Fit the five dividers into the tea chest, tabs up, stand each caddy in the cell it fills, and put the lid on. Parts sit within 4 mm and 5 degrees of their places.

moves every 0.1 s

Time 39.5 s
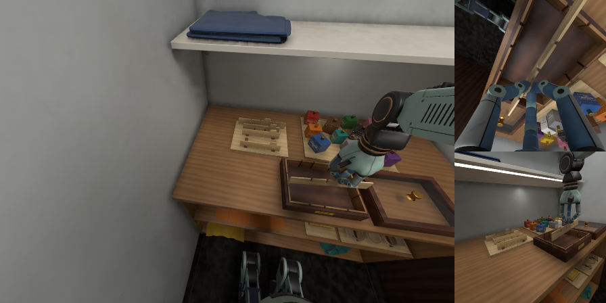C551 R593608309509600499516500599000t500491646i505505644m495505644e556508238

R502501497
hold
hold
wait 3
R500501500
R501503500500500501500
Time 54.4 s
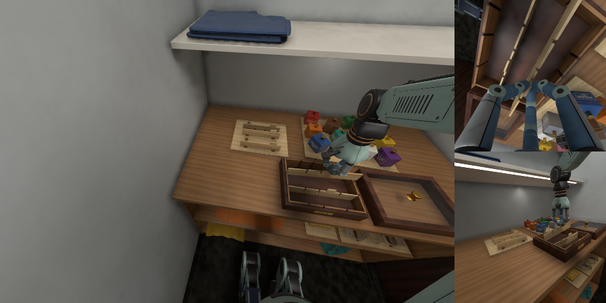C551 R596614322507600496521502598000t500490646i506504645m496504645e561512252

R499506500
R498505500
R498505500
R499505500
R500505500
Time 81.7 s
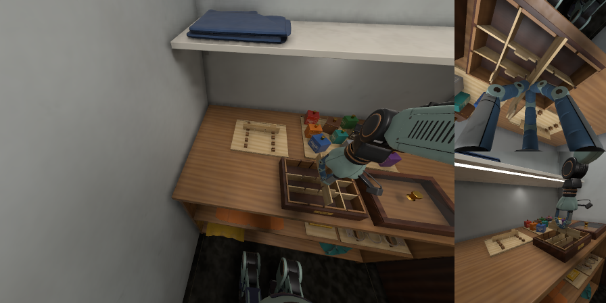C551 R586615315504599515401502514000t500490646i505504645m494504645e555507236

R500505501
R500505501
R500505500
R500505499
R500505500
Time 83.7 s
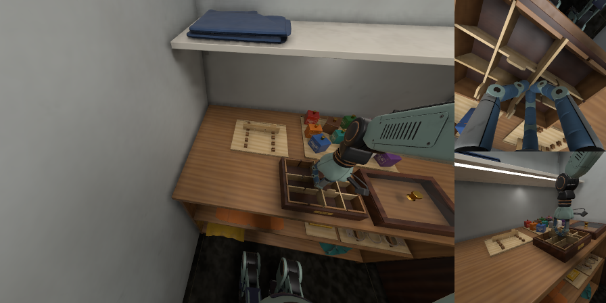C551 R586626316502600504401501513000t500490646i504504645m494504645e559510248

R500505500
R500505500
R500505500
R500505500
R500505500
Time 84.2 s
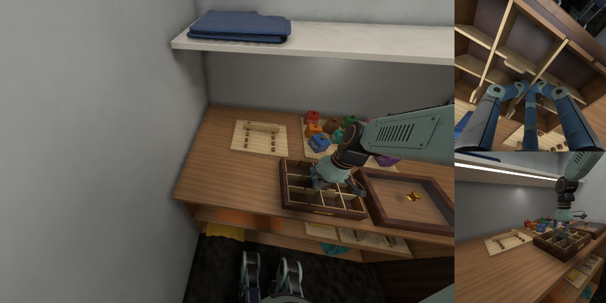C551 R586629316502600504401502513000t500490646i504504645m494504645e560511250

R500505500
R500504500
hold
hold
R500500500
Rt500521487
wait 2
Rt500514492i483489487m517490488
Rt500503499i496497498m504497498
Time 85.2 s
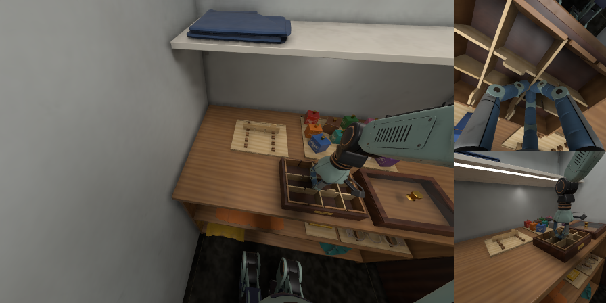C551 R586630316502600504401502513000t500489646i505504645m494504645e560511250

Rt500498500i502501500m498501500
R500501500t500497500i504502500m496502500
Rt500494500i508504500m493503500
Rt500490500i512506501m491504501
Rt500493500i514506501m492504501
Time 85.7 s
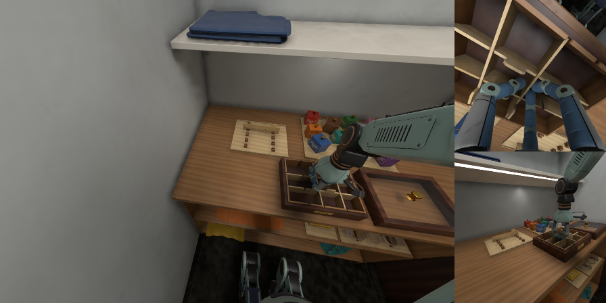C551 R586629316502600504401501513013t500480646i508507643m489507644e560511250

Rt500497500i516506503m491504502
Ri516506504m491505503
Ri516506505m490505503
R500499499i517506506m489505504
R500490499i518506506m488504504
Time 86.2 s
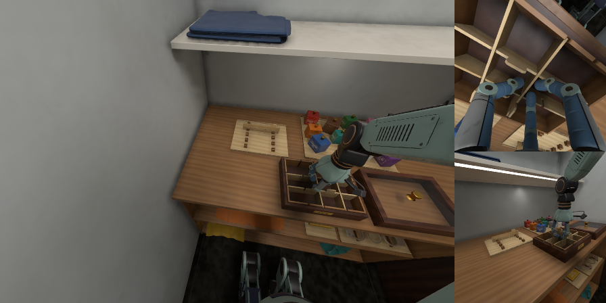C551 R587628316502600504401501513023t500479646i515510645m484511646e560511250

R498482502500502500500i518505506m489504504
R494478510501506500500m493502502
R490481519501511500500i500499500m502499499
R486489527501515500500i491497498m505497498
R484496532501518501500i489496497
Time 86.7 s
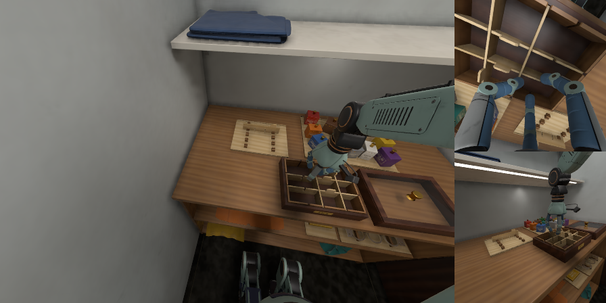C551 R582620325503600505405501532032t500479646i524512648m479511647e559511249

R483499534501519502500m503499499
R483500534502519502500i496499499
R483500533502519501500
R483500533502519501500
R484501533502519502500i499500500
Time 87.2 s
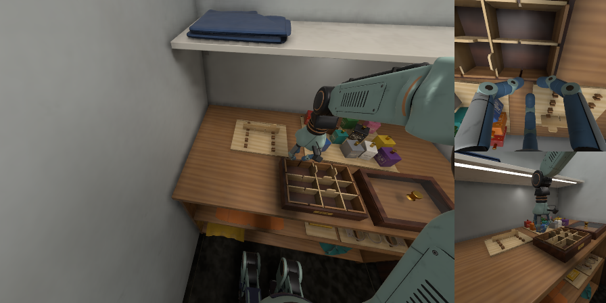C551 R573620344503600506422498563027t500479646i519511646m481511646e559516261

R483500534502519502500
R483500534502519502500
R483500533502519502500
R483500533502519502500
R483500533502519502500
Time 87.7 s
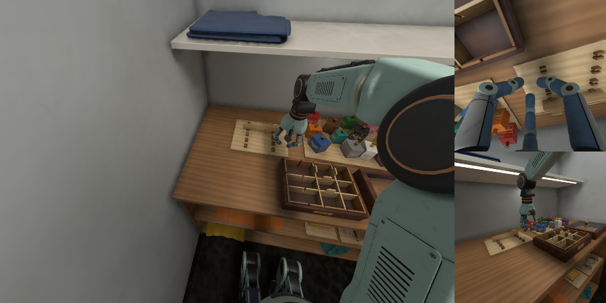C551 R564620362502600508450494586026t500479646i518511646m481511646e558524274

R483500534502519502500
R484500534502519502500
R484500533502519502500
R483500533502519502500
R483500533503519502500
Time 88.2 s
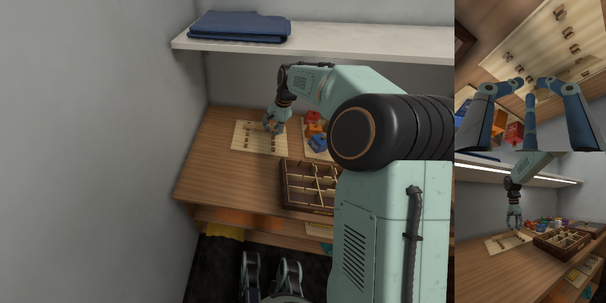C551 R555620380502599510484490598026t500479646i518511646m481511646e554536287

R483500533503519502500
R484500531502518503500
R486501529502516503500
R488504525502514502500
R490506519501511501500
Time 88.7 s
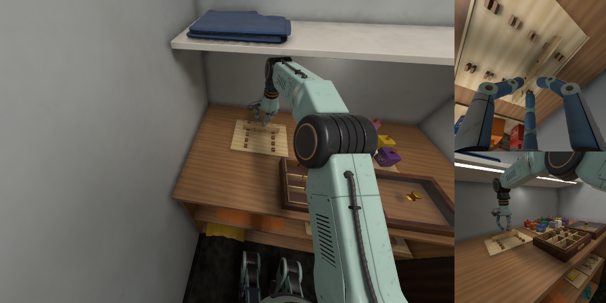C551 R547621396502599512515487598026t500479646i518511646m481511646e550553300

R494510511500506501500
R498511505500502500500
R500507502
R500502500500500500500
hold
hold
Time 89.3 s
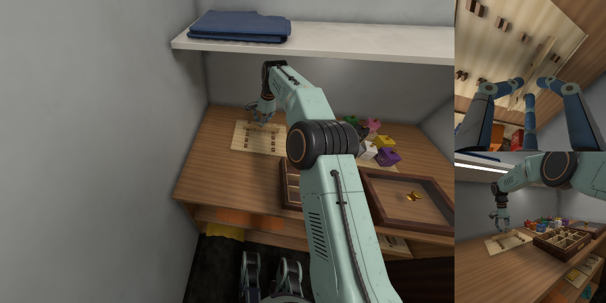C551 R546624398502599512518488598026t500479646i518511646m481511646e549559303

hold
R501503500t500505500i496497500m504498500
R501507499
R501511499i496497500m504498500
R500511499t500505500i496498500m504498500
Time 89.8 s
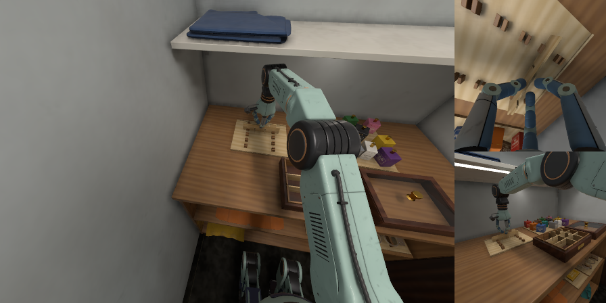C551 R547627397502599512518488598017t500484646i514508647m485509646e549559303

R500509500i496498500m504498500
R500506500t500505500i496498500m504498500
R500504500t500505500i495497500m504497500
Rt500505500i495497500m504497500
Rt500499500i495497500m502499500
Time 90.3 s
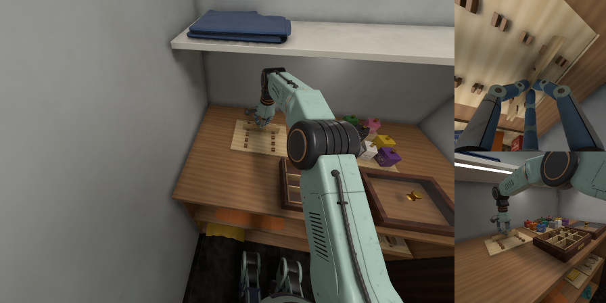C551 R547630397502599512518488598006t500489647i509506648m490507647e549559303

R500500500i494496499m499500499
R500497500t500505498i496496497m504497498
R500493500t500511495i491493493m510494494
R500490500t500515493i487491489m515491491
R500490500
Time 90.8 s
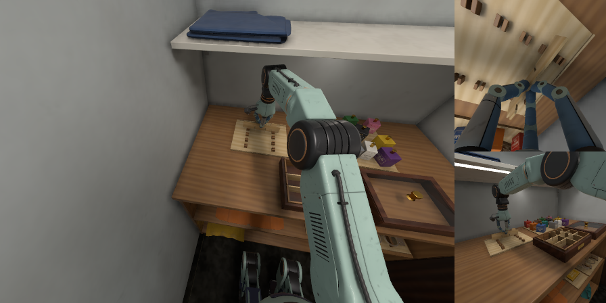C551 R547627397502599512518488598001t500490647i505505646m493505645e549559303

R500490500i488491491
R500491500
R500494500
hold
hold
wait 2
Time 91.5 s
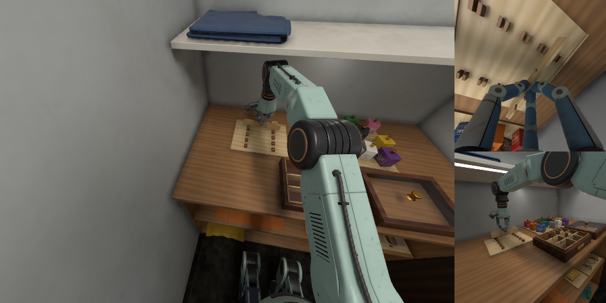C551 R547624397502599512518488598001t500490647i505505646m493505645e549558303

R500496500503500499500t500519489i482487485m519488486
R500491500507500499500t500523485i476484479m524485480
R500485499511500498500t500524485i476483479m524485480
R500482497514500498500i475484478
R501480492515500497500
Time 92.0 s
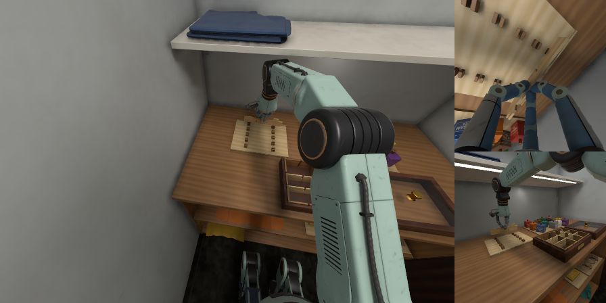C551 R547618397505596527518473595000t500491646i505505645m494505645e550545294

R504479485512499497500
R510486470502497499500
R516495456491496501500
R519499450486495501500
R520500449485494501500
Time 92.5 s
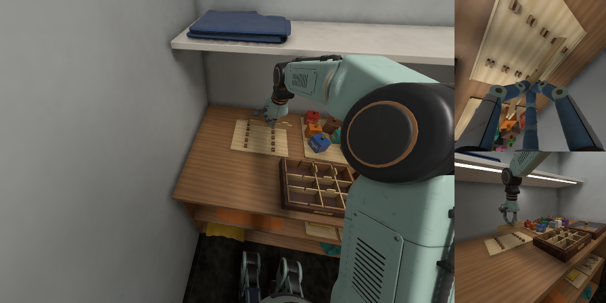C551 R553612380505596527512473595000t500491646i504505645m494505645e553528279

R519500450485491500500
R518500453487487500500
R514500461490484499500
R511500470493482499500
R509501476495481499500
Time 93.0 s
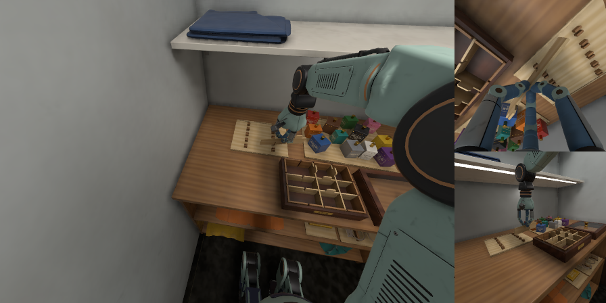C551 R560612358502599510491490599000t500491646i504505645m494505645e556520269

R508501479497481499500
R507499480498481498500
R507500480498481498500
R507500480499481499500
R508500480500481499500
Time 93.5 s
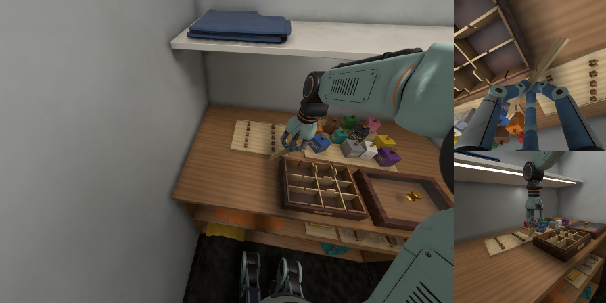C551 R565612345501600506453495588000t500491646i504505645m494505645e557516261

R507500480501481498500
R507500480502481498500
R507500479501481498500
R508500479501481498500
R508500480501481497500
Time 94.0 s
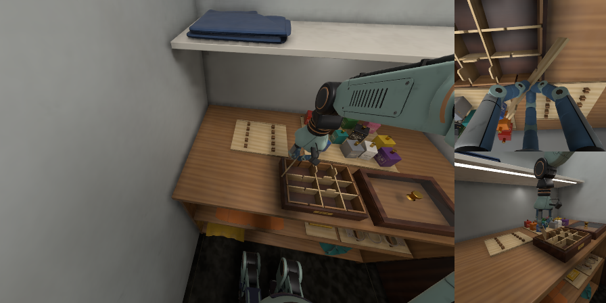C551 R569612334502600510425495566000t500491646i504505645m494505645e557511250

R507500480501481497500
R507500480501481497500
R507499480501481497500
R507500481501482497500
R506500481501483497500
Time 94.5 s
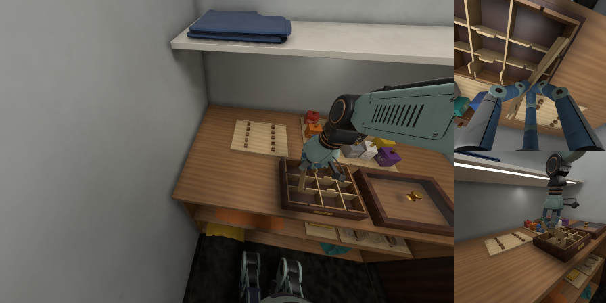C551 R572612324503599513408498538000t500491646i504505645m494505645e556508240

R505500484501486498500
R505500488501488498500
R503501492500492498500
R502502495500495499500
R501502497
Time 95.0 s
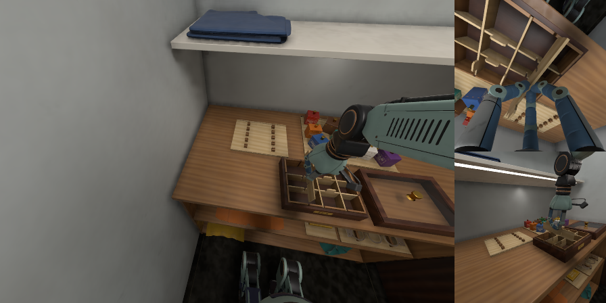C551 R574613317504599515401501516000t500491646i504505645m494505645e555507234

R501501499500499500500
hold
R500500500
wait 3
R500501500
R500503501499499498500
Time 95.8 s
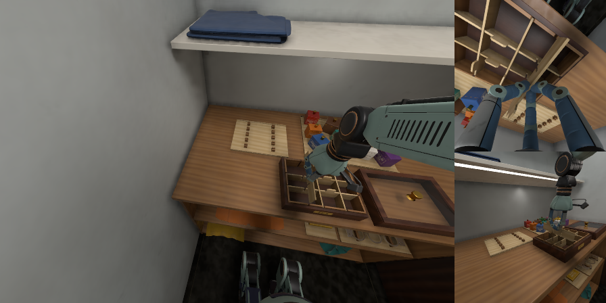C551 R575613317504599515401502515000t500491646i504505645m494505645e555507234

R501505501499498498500
R500505501
R500505500
R500505500
R500506500
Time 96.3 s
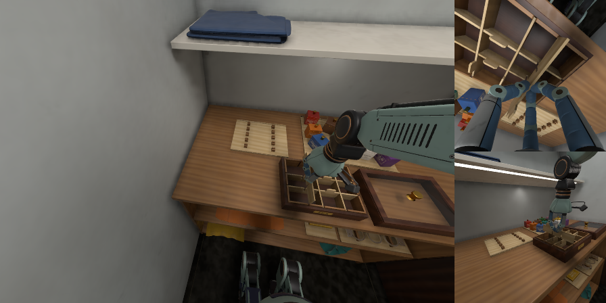C551 R575616317505599514401503514000t500491646i504505645m494505645e555507236

R500506500
R500505500
R500505500
R500505500
R500505500
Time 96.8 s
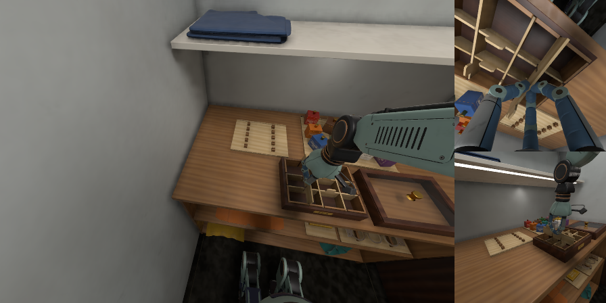C551 R575619317505599514401503514000t500491646i504505645m494505645e556508238

R500505500
R500505499
R500505499
R500505499
R500505500
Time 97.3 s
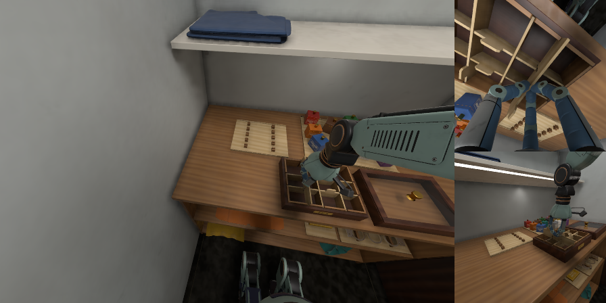C551 R575621317505599514401503514000t500491646i504505645m494505645e556508239

R500505500
R500505501499500500500
R500505502496500500500
R500505502494500501500
R500506502493500501500
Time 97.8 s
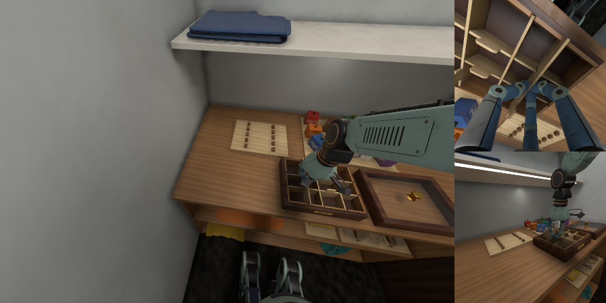C551 R575625318504600508401503514000t500491646i504505645m494505645e557509244

R501505502495500501500
R500505502497500500500
R500505500
R500506500
R500506500
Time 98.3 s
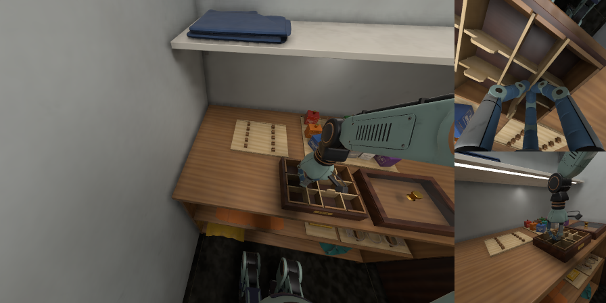C551 R575627318504600504401503514000t500491646i504505645m494505645e558511249

R500505500
R500505500
R500505500
R500504500
hold
hold
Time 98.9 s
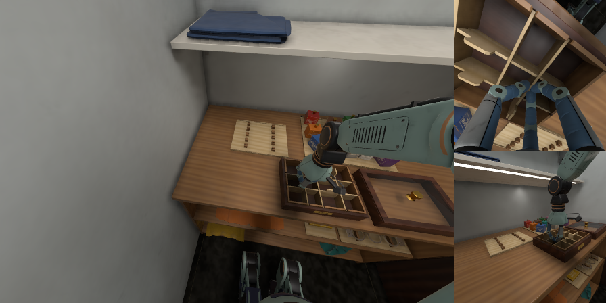C551 R575630318504600504401503514000t500491646i505505645m494505645e558511250

Rt500513492i485490489m514491490
Rt500501499i498499499m502499499
Rt500498500i502501500m498501500
Rt500496500i503502500m497502500
Rt500491500i510505500m493504500
Rt500481499i524511500m482509501
Rt500474500i539518499m468517501
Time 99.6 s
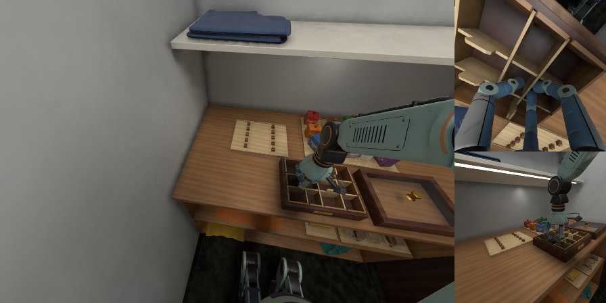C551 R575630318504600504401503514014t500480646i508509643m490508644e558511250

Rt500472501i543520500m461519502
Rt500479500i550523498m453522499
Ri550523498m452522499
R499505500t500487500i552523500m447524498
Rt500484501i554524501m444526498
Rt500481501i557524500m442526497
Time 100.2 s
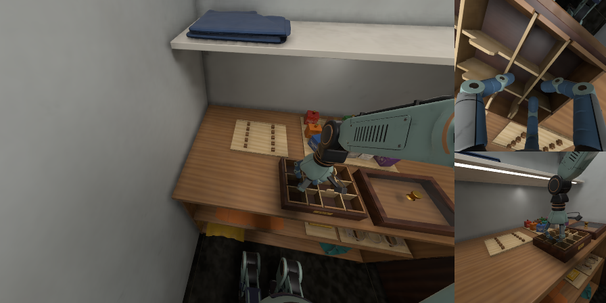C551 R575629318504600504401503514043t500462645i519517637m482517640e558511250

Rt500478501i560525500m439527497
Rt500476501i563526499m437526496
Rt500474501m436525496
Rt500472501i564526498m435524496
Rt500470500i564525497m434522495
Rt500468500i565525497m434522495
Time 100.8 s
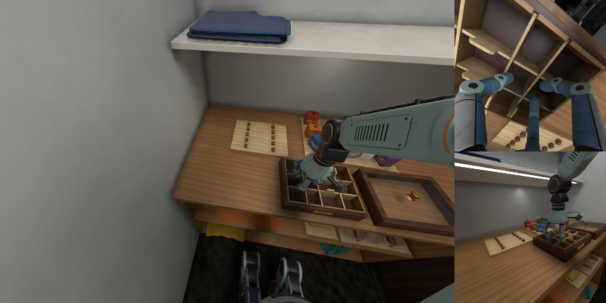C551 R575629318503600503401503513045t500460645i519516639m482520641e558511250

Rt500466499i565525497m433521495
Rt500465498i566524497m433520494
Rt500463497i565523497m432520494
Rt500462497i566523497m432520494
Rt500461497i566523497m431520494
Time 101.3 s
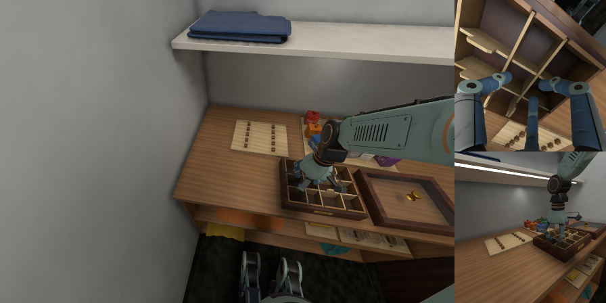C551 R575629318503600503401503513044t500457646i519513639m481517641e558511250

Rt500461496i567523497m431519494
Rt500460496i567523497
Rt500460495m430519493
Rt500460495i567523496m429518493
Rt500459495m429518493
Rm429517493
Rm428517493
Ri568523497m428516493
hold
Rm427516492
Ri568523496m427515492
Rm427515492
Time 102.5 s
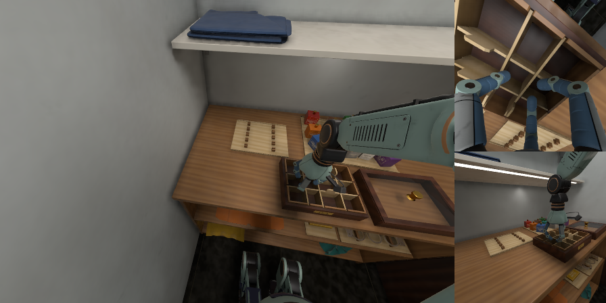C551 R574629318503600503401503512044t500455646i518511639m481514641e558511250

Rm426514492
hold
Rm426513491
hold
hold
Rm425512491
hold
Rm425511491
hold
Rm424510490
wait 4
R504500500
R504490500
R503476500501501500500t500463494
R500461499t500469494i572527497
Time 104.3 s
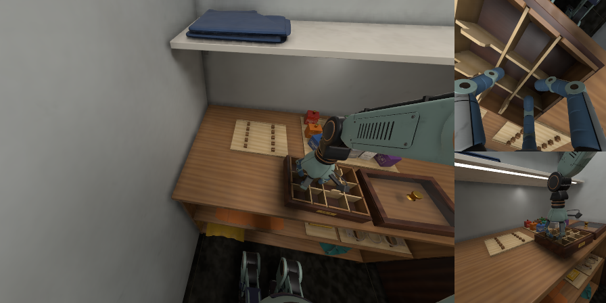C551 R575624318503600504401503513050t500441646i516508639m479509641e557510246

R498456500501503500500t500476495i571526497m427516491
R494459505500508500500t500517503i512510498m491506498
R490469509500513501500t500529506i472496506m531497508
R487484512500517501500t500527504i465493507m538495509
R485496513500519501500t500515501i476495504m527498505
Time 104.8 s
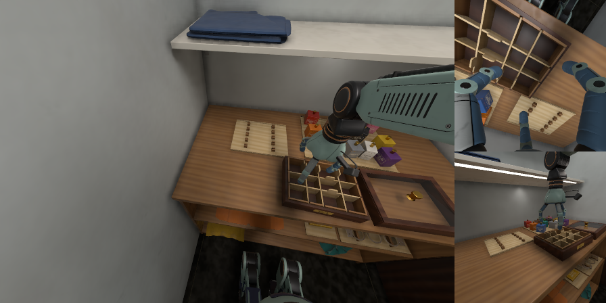C551 R571606321504600504405502530105t500444647i556528646m441521645e556508240

R485500513500519502500t500504501i488497501m515502502
R484500514500520502500t500502500i495499500m508504501
R485501513500520501500
R485500513500519501500
R485500513500519501500
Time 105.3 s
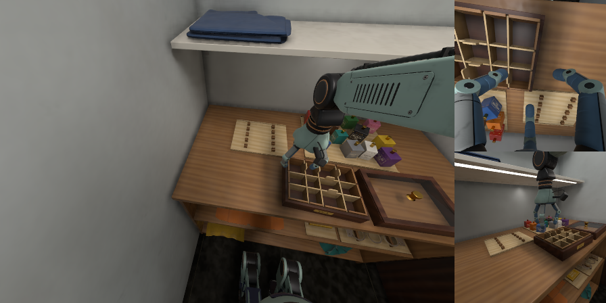C551 R563606329503600502422501563085t500450647i544525646m456525647e556510246

R485500513500519501500
R484500513500519502500
R484500513500520502500
R485500513500520501500
R485500514500519501500
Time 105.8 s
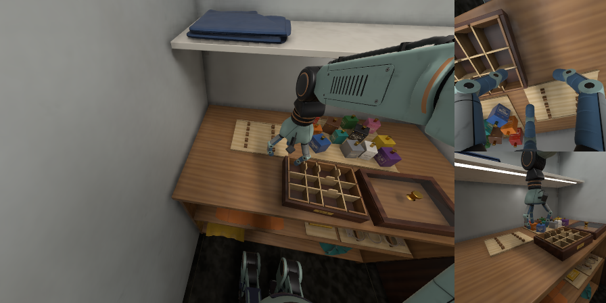C551 R555606336502600501450500587084t500450647i544525646m456525647e555512253

R485501513500519501500
R485501513500520501500
R485500513500520501500
R485500513500519501500
R485500513500519501500
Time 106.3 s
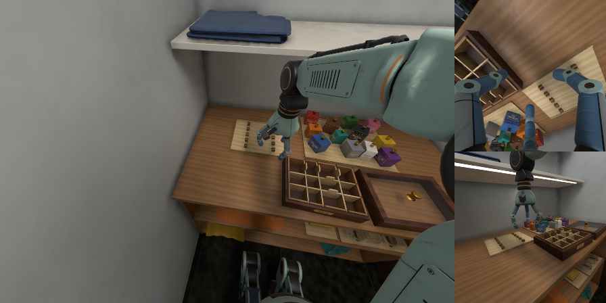C551 R547606342501600500481500598084t500450647i544525646m456525647e553515260

R484501513500519501500
R485503513500519500500
R487512512500517500500
R491530508500512501500
R495541505500507501500
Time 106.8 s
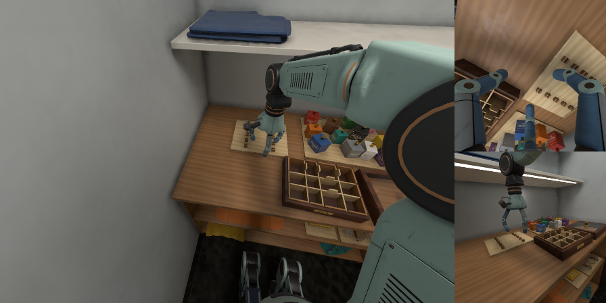C551 R539613349500600500516500599084t500450647i544525646m456525647e551520268

R498539502
R499532500
R500522500
R500513500
R500506500
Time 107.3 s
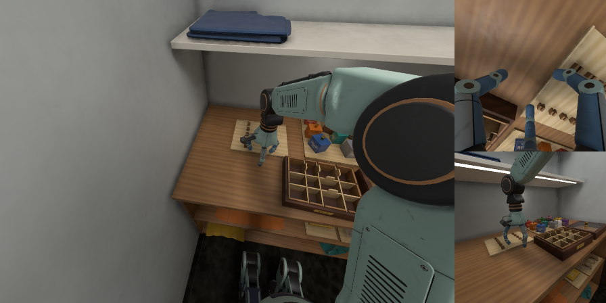C551 R539628350500600500518500598084t500450647i544525646m456525647e550524274

hold
hold
hold
hold
R499506501
R498512501
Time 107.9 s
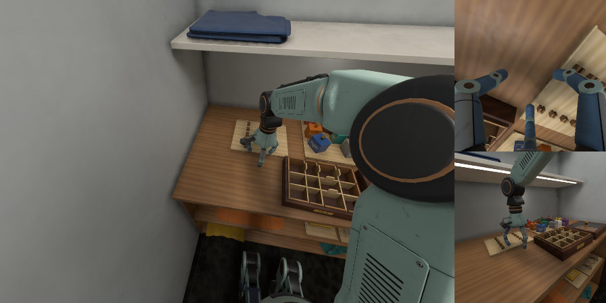C551 R538629350500600500518500598084t500450647i544525646m456525647e550524275

R498515501
R499515501
R499514502
R500512503
R501506505
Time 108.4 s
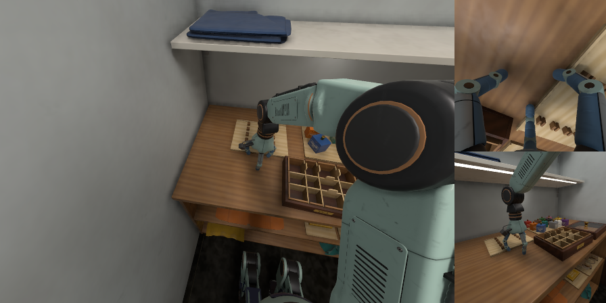C551 R538637351500600500518500598084t500450647i544525646m456525647e549527278

R502502507
R502500509
R502500511
R503500515m500502500
R503501518
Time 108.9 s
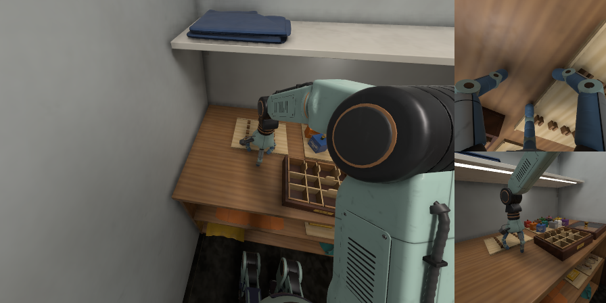C551 R539637357500600500518500598083t500450647i544524646m457523647e549530282

R504501522m500503500
R505500526
R505500529i499502501m500503500
R505500529m500503500
R505501525m500503500
